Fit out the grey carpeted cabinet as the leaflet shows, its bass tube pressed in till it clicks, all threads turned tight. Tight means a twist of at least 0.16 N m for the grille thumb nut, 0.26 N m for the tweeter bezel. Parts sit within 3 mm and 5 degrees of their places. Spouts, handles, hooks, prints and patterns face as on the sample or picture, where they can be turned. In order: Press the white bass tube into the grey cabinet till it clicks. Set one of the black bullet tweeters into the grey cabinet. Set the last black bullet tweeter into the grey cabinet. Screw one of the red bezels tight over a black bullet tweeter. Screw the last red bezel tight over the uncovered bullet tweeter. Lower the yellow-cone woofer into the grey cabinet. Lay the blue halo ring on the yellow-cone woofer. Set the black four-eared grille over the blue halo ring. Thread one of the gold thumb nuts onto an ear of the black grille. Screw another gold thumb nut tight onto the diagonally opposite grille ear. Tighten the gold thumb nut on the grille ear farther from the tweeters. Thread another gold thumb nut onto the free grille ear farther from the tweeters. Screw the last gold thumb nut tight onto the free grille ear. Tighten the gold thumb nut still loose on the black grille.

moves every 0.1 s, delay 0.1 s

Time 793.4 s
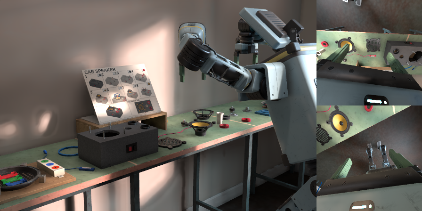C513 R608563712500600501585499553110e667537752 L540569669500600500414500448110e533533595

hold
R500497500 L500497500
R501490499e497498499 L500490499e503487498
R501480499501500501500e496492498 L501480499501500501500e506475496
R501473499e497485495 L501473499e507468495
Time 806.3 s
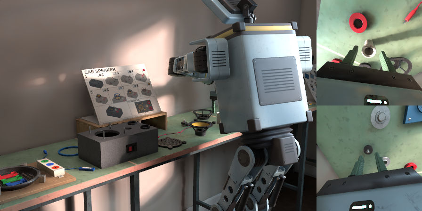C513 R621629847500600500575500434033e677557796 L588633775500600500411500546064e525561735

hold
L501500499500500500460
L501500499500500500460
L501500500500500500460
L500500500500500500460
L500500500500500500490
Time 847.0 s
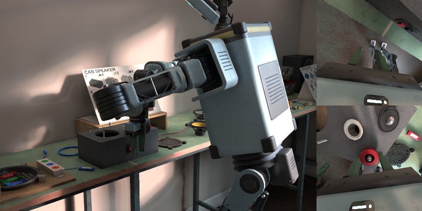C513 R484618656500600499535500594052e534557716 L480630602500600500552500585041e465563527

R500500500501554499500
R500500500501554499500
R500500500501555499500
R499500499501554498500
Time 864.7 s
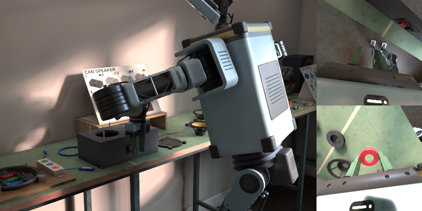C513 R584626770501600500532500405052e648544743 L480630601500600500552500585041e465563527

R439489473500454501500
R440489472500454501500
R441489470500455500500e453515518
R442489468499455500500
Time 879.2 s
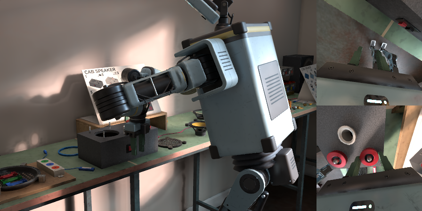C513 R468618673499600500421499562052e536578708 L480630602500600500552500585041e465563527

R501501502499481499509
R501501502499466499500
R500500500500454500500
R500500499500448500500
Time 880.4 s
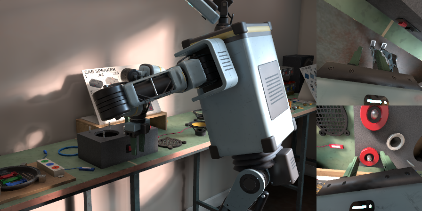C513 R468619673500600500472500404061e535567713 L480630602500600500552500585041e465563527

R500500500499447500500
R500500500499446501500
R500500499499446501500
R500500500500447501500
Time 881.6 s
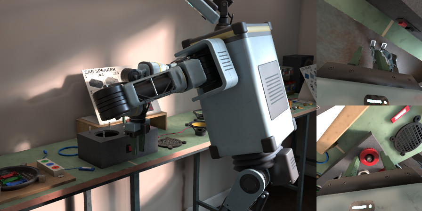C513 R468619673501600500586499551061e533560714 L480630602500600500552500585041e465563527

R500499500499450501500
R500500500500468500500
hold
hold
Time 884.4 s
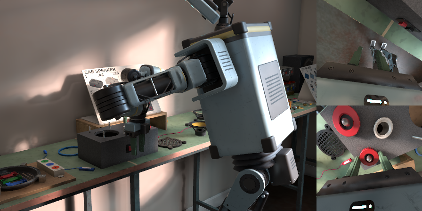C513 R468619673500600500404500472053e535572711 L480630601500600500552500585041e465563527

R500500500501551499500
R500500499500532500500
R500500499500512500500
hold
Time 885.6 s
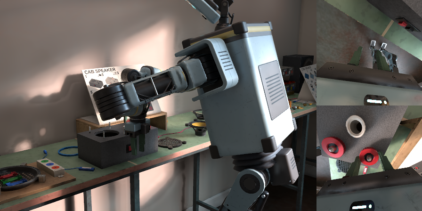C513 R468619674500600500405500530052e536574710 L480630601500600500552500585041e465563527

hold
hold
R500503500500502500512 L498491509500502500500
R500501500500501500500 L497481519500503500500
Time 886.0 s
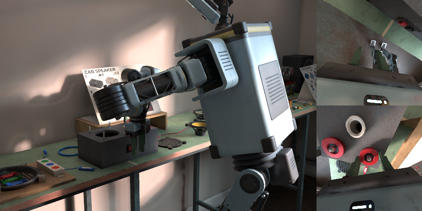C513 R468619673500600500405500530053e536575710 L480629603500600500553500585041e464563528

R500500500 L495468531500504500500
R500496500500500500500 L495460539500504500500
R500487500 L494454545500504500500
R501476502 L494453546e484482551
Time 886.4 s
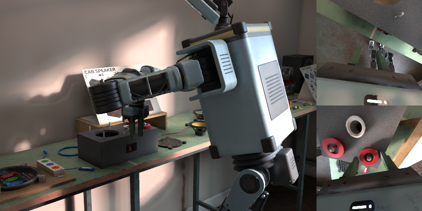C513 R468617673500600500405500530064e535574710 L478613618500600500558500581041e457560544

R508467512500499500500e503480518 L495454548e487479552
R519465526500498500500e512470536 L497456550
R531475540500498500500e526470549 L502463555500501500500
R539489549e538484551 L509473559500502500500
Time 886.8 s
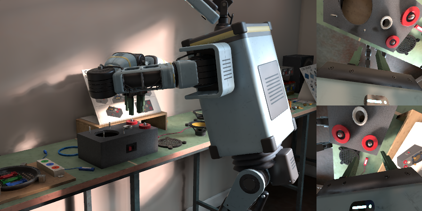C513 R476604683500600500404500528064e541563724 L476594640500600500559500581041e453551568

R542498554500502499500 L517489560500504500500
R542501554500504500500 L524505559500505500500
R542501554500506500500 L529520553501506500500
R542502553500507499500 L533532547501506500500
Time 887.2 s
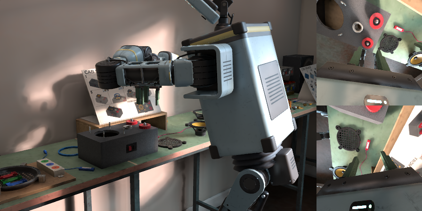C513 R493603706500600500406500533064e561563742 L486595665501600499564500576041e458551594

R540502551500509499500 L535541542501506501500
R537501548500509500500 L535544538501505501500
R529501538500508500500 L534544535501504500500
R520501525500506499500 L531541532
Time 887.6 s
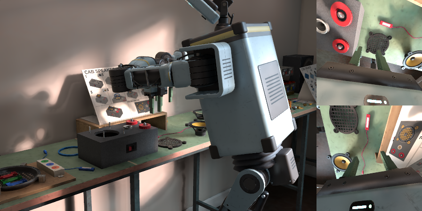C513 R509604726500600499411500545064e582562751 L501612682500600499570500572041e469560612

R510501512501503499500 L524533524500501500500
L516523516
L508512508
hold
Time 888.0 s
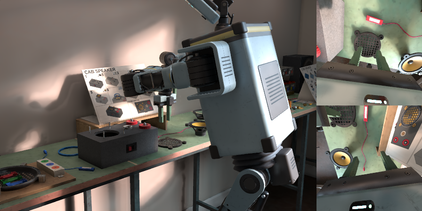C513 R512604729500600500412500547064e585562752 L509622690500600499570501571041e476565620

L500501500501500500500
hold
B500500499
B501501492
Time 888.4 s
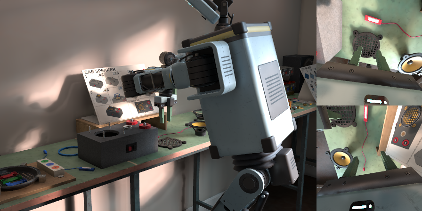C513 R512604729501600500412500547064e585562752 L509622690500600500570500571041e476565620

B504504480
B507507465
B510509451
B512511440
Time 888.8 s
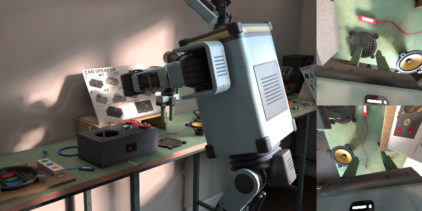C513 R519604735501600500417500556064e594562750 L513622695500600500577500564041e474565629

B514512433
B515513428
B515514426
B514513427
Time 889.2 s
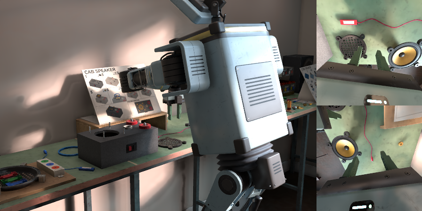C513 R538604743501600500430500572064e614562742 L523622706500600500589500546041e471565650

B513512432
B512511440
B510509451
B507506464
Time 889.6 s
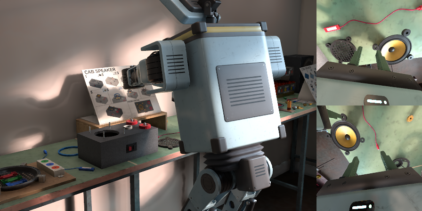C513 R555604748501600500444500583064e630562733 L534622714500600500596500530041e472565668

B504504478
hold
hold
hold
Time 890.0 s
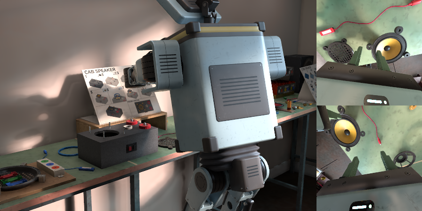C513 R559604748501600500448500585064e633562730 L536622715500600500597500526041e473565671

hold
R511504500500492500476 L501500500500499500500
R524510498500482500500 L502500500
R536518491500471500500 L502500500500499500500
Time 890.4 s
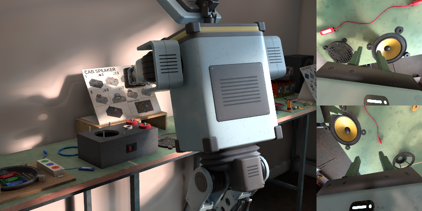C513 R563606748501600500437501578041e638562729 L536622715500600500596500527041e473565671

R540523483500461500500
R531525474500455500500
R515524467500454500500
R501521465500455500500 L500500500
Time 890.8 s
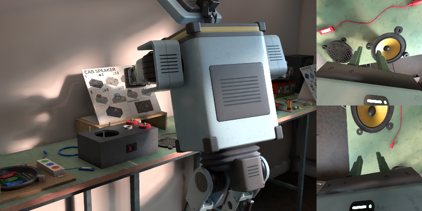C513 R576616737500600501404500527040e652563722 L537622715500600500596500527041e473565671

R493517467499457500500
R491512475499466500500e494503502
R492508482500476500500
R495503491500488500500
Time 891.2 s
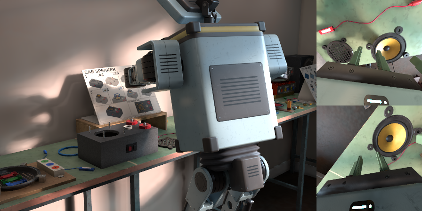C513 R573622726500600500403500476040e650565722 L537622715500600500596500527041e473565671

hold
hold
hold
hold
R500506499 L500506499
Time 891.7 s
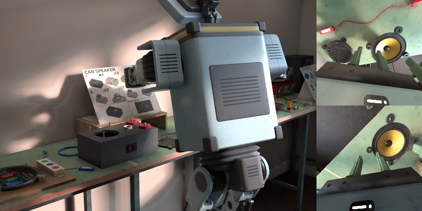C513 R572622725500600500404500473040e650565722 L537622715500600500596500527041e474565671

R500514498 L501513497500501500500
R500520498 L501519498
R500521499 L500520499500501500500
R500517500500500501500 L500517500
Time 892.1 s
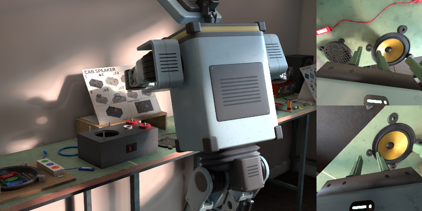C513 R572630724500600500404500473040e649569721 L537629714500600500597500526041e474568671

R500510501 L500511500
R501505500
L500501500
R500500500
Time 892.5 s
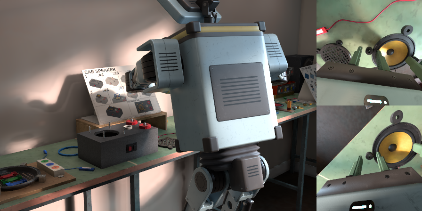C513 R572633725499600500404499473040e650570721 L537632714500600500597500526041e475570670

hold
R500499500500500500460 L500500500500500500460
hold
R501500499
hold
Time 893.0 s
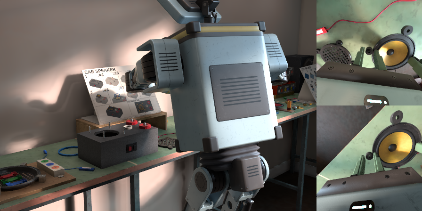C513 R572632724499600500404499473021e650570721 L537632714500600500597500526021e475570670

hold
hold
R501498500 L500498500
R501489500 L500488500
R499476499 L497475500501501500500
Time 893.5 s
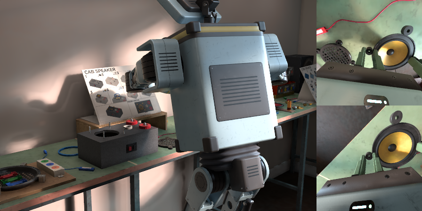C513 R573631724499600500404499473021e650569721 L537631714500600500597500526021e474569670

R489466493500503500500 L487466498501504500500
R477463486500507499500 L474463495500507500500
R465467481500508499500e462498519 L462467492500508500500
R458473478500508500500e453500520 L455473489500509500500
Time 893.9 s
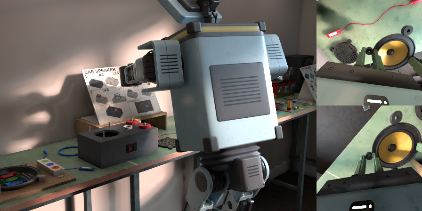C513 R564616719500600500402500482021e641567726 L528616712500600501598500517021e464561669

R455478476499509500500 L452478488500509500500
R453481476499509500500 L451481488500509500500
R453482476499508500500e443490511 L451482488500509501500
R452483475499508501500e443477510 L451482488500509501500
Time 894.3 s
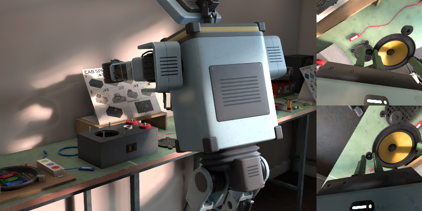C513 R544608709500600500400500495021e617566732 L507608707500600500600500504021e447557659

R452482475500509501500e443474506 L451481488500509501500
R452483475499509500500e443483499 L451483488500508500500
R451482476499509500500e444480494 L451482488500508500500
R452482475499509500500e447477491 L452482488500508500500
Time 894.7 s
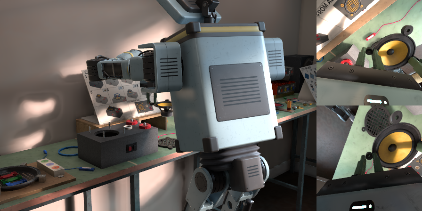C513 R523600699500600501400500509021e592557733 L487600702500600500599500490021e433552647

R451482475499509500500e448480487 L452482488500509501500
R451483476499509501500 L452482488500509501500
R452483476499508501500 L452482488500508501500
R454483477499508500500 L455483489500508500500
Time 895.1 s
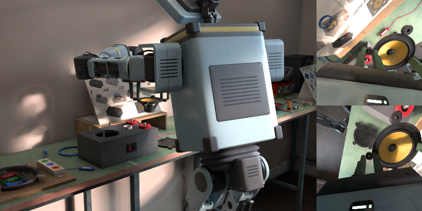C513 R502593689500600501402500522021e570550725 L467593697500600500597500476021e424548633

R462487481499507500500 L462486491500506500500
R472490486500505500500 L473490494501504501500
R486495493 L485494498501502501500
hold
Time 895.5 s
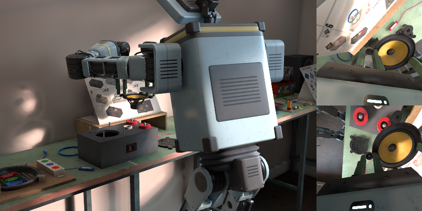C513 R490589683501600501405500530021e558546717 L455588693500600501595500469021e420546625

R501500500
hold
L499500501 B500500501
B497504506
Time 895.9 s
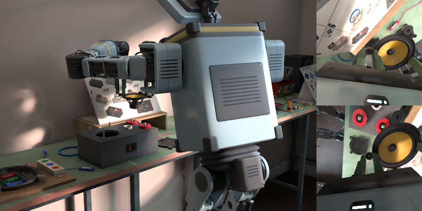C513 R490589683500600501405500530021e558546717 L455588693500600501595500469021e420546625

B492511516
B486519527
B481525537
B477529544
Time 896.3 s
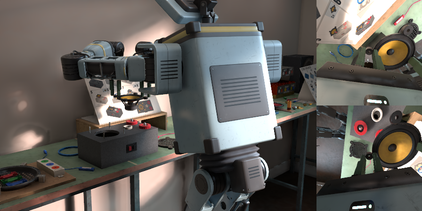C513 R481589670500600501403500523021e546546709 L445588678500600500597500476021e416546607

B476531546
B476531546
B479528542
B482523536
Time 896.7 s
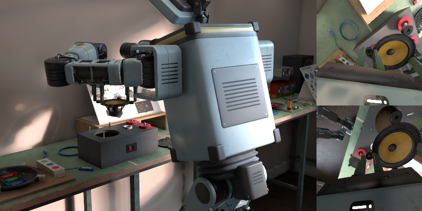C513 R468589643500600501400500510021e527546691 L431588646500600501599500489021e412546573

B487517526
B493510515
hold
hold
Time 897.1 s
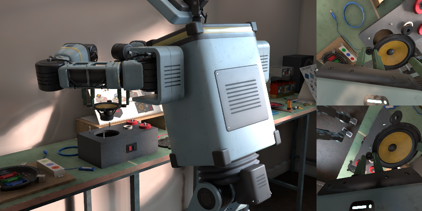C513 R464588632500600502400500504021e520546684 L427588634500600501600500494021e411546559

hold
hold
hold
hold
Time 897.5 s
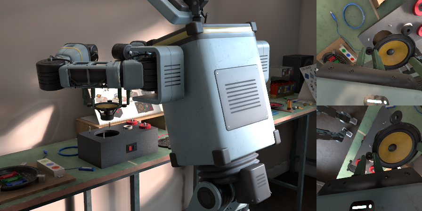C513 R464589633500600501400500504021e521546685 L427588635500600501600500494021e411546560

hold
hold
R500508501500500500500 L500509501500500500500
R499519502 L499520502
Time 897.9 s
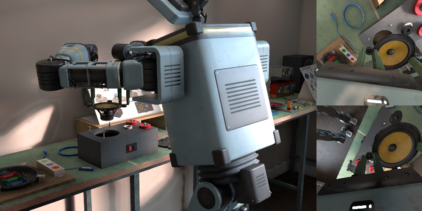C513 R464590633500600501400500505021e520546684 L427589635500600501600500494021e411546560

R498531503 L499533502
R499537503499500500500 L499538502
R500533501 L500534500
R500523500499500500500 L501524500499500500500
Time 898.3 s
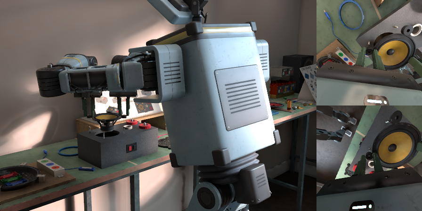C513 R463604634500600500400500504021e522554685 L427604635500600501600500494021e412553559

R500512500 L501512499
hold
hold
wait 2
R499500501 L501500501
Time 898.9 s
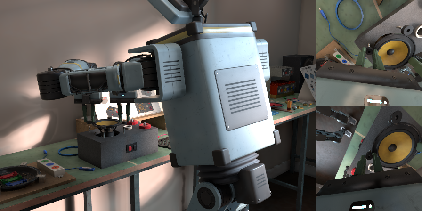C513 R463607634500600500400500504021e522556685 L427607635501600500600499495021e412555560

R499502503 L500502502500500501500
R499504503 L500503502
R499504502500499500500 L500504501
R499504502 L500504501500500500500
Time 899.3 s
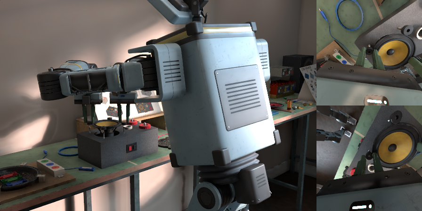C513 R463609635500600500400500503021e522557685 L426608636500600500600500495021e412555560

R500505501 L501505500500500500500
R500505500 L501505500
R500505500 L501505500
R499504500 L500504500
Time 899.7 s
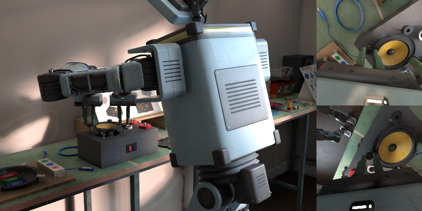C513 R463611635500600500400500503021e522558685 L426611636500600500600500495021e412556560

R500505500 L501505500
R500505500 L501505500
R500505500 L501505500
R500505500 L501505500
